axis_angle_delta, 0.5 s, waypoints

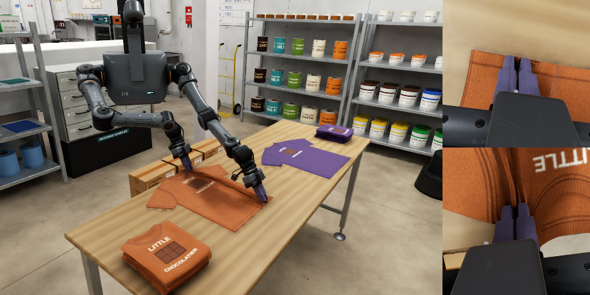R 409 206 19, 41 30 -86, 59 -81 0, 7. L 760 462 20, 46 34 -82, 59 -81 0, 7. Base. Camera 1746 -48 730, -87 28 -40, 29 96 2

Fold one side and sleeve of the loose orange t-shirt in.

right position: 0.3 -0.7 2.0; rotation: -0.38 0.75 0.55 0.4; gripper: 0.8
left position: 0.2 -0.5 1.7; rotation: -0.81 0.49 -0.32 0.2; gripper: 0.8
base: 0.0 0.0 0.0
